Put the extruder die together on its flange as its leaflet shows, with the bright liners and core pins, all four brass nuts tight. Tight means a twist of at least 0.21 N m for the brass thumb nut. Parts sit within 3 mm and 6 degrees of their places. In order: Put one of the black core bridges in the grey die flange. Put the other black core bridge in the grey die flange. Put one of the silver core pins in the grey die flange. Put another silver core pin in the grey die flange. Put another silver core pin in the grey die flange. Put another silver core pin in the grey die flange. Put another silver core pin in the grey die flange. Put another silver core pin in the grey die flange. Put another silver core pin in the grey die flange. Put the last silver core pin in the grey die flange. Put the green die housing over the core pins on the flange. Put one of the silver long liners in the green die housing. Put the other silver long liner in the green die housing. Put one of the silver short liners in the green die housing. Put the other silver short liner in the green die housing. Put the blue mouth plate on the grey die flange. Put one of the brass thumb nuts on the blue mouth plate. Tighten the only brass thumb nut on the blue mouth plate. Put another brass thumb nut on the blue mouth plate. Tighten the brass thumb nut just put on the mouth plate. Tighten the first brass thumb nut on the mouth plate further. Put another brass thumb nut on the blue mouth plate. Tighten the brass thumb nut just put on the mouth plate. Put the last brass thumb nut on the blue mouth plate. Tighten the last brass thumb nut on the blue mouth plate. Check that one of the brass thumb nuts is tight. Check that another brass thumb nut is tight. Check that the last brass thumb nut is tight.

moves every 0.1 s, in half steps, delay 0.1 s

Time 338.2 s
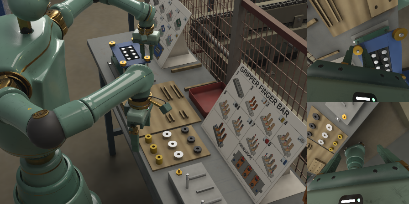C537 R488710476500600500474500403110e435659427 L490737633500600500405500531027e432675677

L498500501500494500500
hold
hold
hold
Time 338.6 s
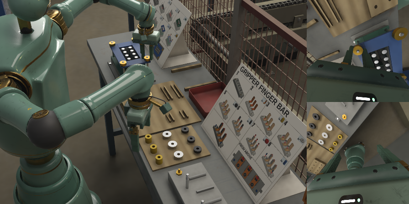C537 R488710476500600500474500403110e435659427 L490737633500600500405500531027e431675677

L500498500500500500504
L500498500500500500514
L498498501500500500510
L498494501
L498478501
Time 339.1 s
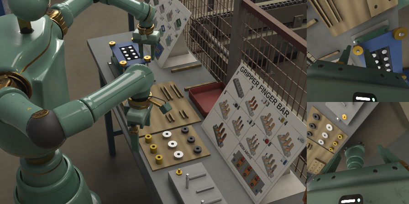C537 R488710476500600500474500403110e435659427 L490737633500600500405500531037e431675677

L490466508
L467464526
L443470546500500500505
L428484558
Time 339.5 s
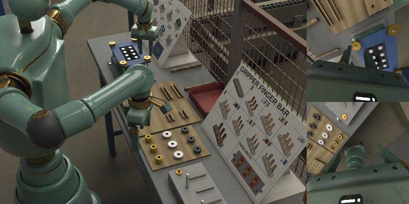C537 R488710476500600500474500403110e435659427 L487731636501600500405501531037e427674679

L424494562
L422500565
L421502566
L421500566e400538503
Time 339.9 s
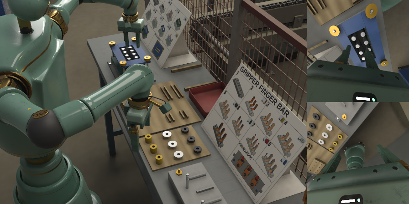C537 R488710476500600500474500403110e435659427 L473729647501600499405501531042e407680684

L421502566e403540495
L424504564e408536489
L432506557e417530486
L450512541e445524485
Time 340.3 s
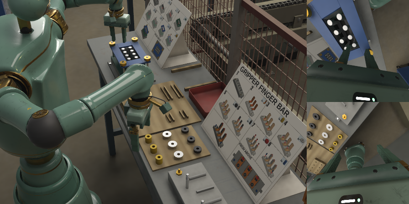C537 R488710476500600500474500403110e435659427 L455729662501600499405501531042e386688683

L469516525
L487512511
L497506503
hold
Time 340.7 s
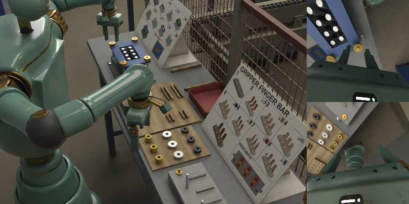C537 R488710476500600500474500403110e435659427 L447732668500600499405501531042e377692681

hold
L498512501
L497524499
L497526499
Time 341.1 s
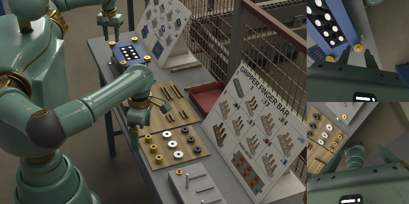C537 R488710476500600500474500403110e435659427 L447733668500600500405500531042e377693681

L500518500500500500478
L500510500502508499500
L500504500500516500500
L500502500500522500500e499514498
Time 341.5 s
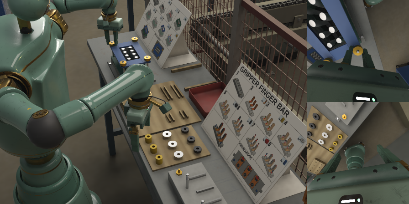C537 R488710476500600500474500403110e435659427 L447737668500600500405500533028e377694680

L500502500500522500500
L500502500500522500500
L500500500500522500500
L500500500499522498500
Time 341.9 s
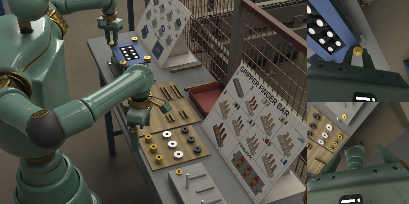C537 R488710476500600500474500403110e435659427 L447737668499600500411500546027e377695680

L500500500499522498500
L500500500500518500500
L500500500500496500504
hold
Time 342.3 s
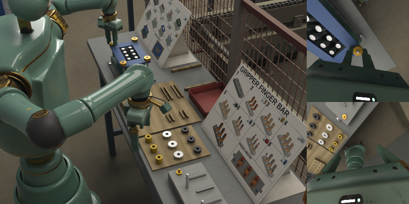C537 R488710476500600500474500403110e435659427 L447737668500600500418500558027e377696680

hold
hold
hold
L500500500500496500514
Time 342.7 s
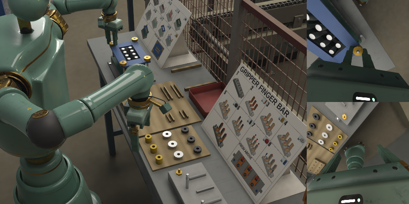C537 R488710476500600500474500403110e435659427 L447737668500600500416500555027e377695680

L500500500500498500510
L500494500
L497482499
L497464499
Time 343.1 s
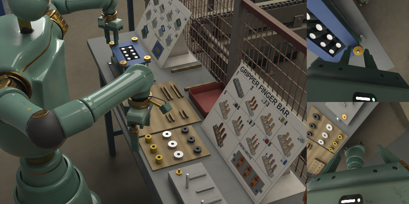C537 R488710476500600500474500403110e435659427 L447736668500600500416500554037e377695680

L498440501e511478506
L498422501500500500523e514464509
Re500502500 L498414501e510444509
L498418501e507432506
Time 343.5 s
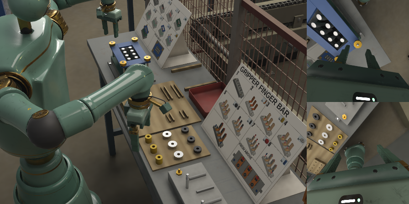C537 R488710476500600500474500403110e435659427 L447725668500600500416500554048e379690681

L500434500e506442504
L499458498e507464502
L500478500
hold
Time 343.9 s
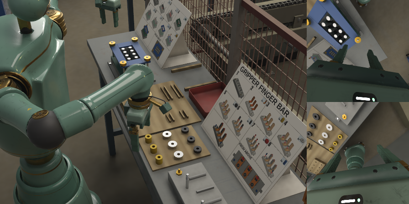C537 R488710476500600500474500403110e435659427 L447711668500600500416500554060e380679682

hold
hold
hold
hold
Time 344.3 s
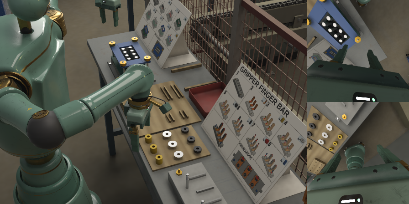C537 R488710476500600500474500403110e435659427 L447710668500600500416500554060e380678683

hold
hold
hold
hold
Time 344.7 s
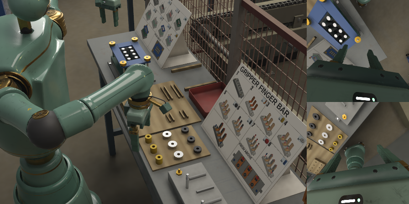C537 R488710476500600500474500403110e435659427 L447711668500600500416500554060e380678683

done
